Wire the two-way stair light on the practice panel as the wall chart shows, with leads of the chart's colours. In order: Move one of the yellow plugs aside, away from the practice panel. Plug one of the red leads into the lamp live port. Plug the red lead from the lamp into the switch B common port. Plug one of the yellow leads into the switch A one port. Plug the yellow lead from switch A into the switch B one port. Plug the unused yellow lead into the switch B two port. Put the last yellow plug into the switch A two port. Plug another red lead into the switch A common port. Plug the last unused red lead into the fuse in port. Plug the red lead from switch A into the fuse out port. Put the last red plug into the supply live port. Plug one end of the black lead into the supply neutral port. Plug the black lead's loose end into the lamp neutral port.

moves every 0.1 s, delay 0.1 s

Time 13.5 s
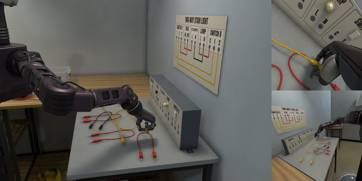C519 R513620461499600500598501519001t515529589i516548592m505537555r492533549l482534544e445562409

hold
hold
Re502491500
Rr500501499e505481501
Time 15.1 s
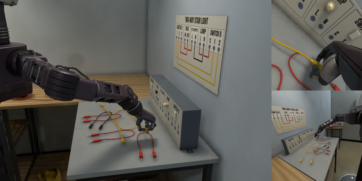C519 R513620461500600500598500522002t515529590i515548591m505538553r491536547l481536543e447551409

R491501492500485500500
R487502492500477501500
R484502490500472501500
R486501487500476500500
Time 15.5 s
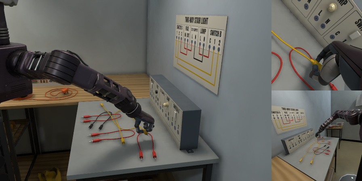C519 R511620458500600500593500538002t515529590i515548591m505538553r491536547l481536543e449536413

R490500489500482499500
R492501492500485500500e520472537
R492501493500486500500e518481533
R490502493500485500500e513491523
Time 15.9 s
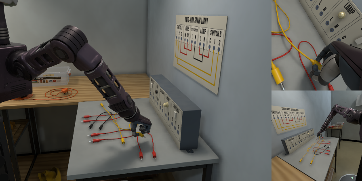C519 R507620453501600500578500563002t515529590i515548591m505538553r491536547l481536543e453522423

R487501489500479500500e509498514
R484502484500472501500
R482502481500468501500
R481503481500468501500
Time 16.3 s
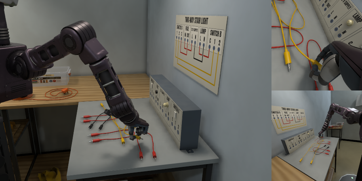C519 R502621448501600500556500583002t515529590i515547591m505538553r491536547l481536543e457520431

R483505485500472500500
R486508487500477500500
R490511491500483500500
R493512494500488500500
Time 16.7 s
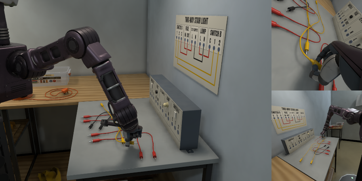C519 R495623441501600500518500598002t516529590i515547591m505538553r491536547l481536543e460524431

R496512497499494500500
R498511499
R499507501500499500500
R500503501
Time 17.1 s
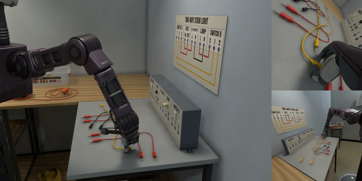C519 R494629439500600500507500600002t516529590i515547591m505538553r491536547l481536543e461530430

R500501501500500500500
hold
hold
Rt501512494i503487492
Rt500505498i501494497
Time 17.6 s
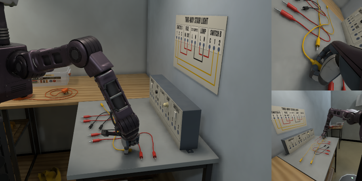C519 R494629439500600500507500600002t516529590i515547591m505538553r491536547l481536543e461530430

Rt500499500i500501500
Rt500497500i500503500
Rt500495500i499505499
Rt499492501i499509499m500499504r500498502l500500502
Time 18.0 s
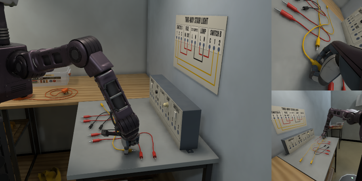C519 R494629439500600500507500600005t515527590i515550592m505538553r491536547l481536543e461530430

Rm500500505r500499505l500498504
Rt499498500i499504500m500500505l501498505
Rm500500505r500500503l500499503
R499497501t500502500m500500504r500500502
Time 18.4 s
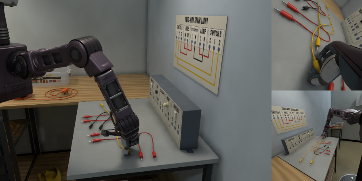C519 R494629439500600500507500600015t515520590i514558591m505537558r491534551l482534547e461530430

R499495501m500500503l500500501
R500490500500501500500m500500502r500500502
R501485500500502500500
R504481498500506500500r500500502l501500501
